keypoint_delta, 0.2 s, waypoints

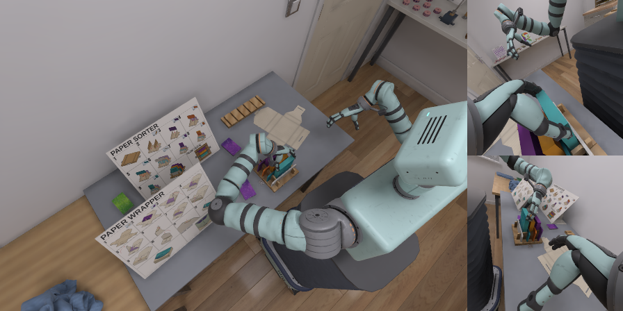R 479 914 600, -4 92 -40, -99 0 12, 81, tips 12 -22 97, 18 100 97, 4 101 99. L 224 967 455, 23 93 -29, -83 3 -56, 79, tips 22 4 104, 17 -88 103, 3 -87 105. Base. Camera 1107, 1 89 45, 100 -1 0

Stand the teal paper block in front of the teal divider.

R500500500t500500500i500500500m500500500 L500515499512500510488501493t496472498i500524503m501522499 B500500500
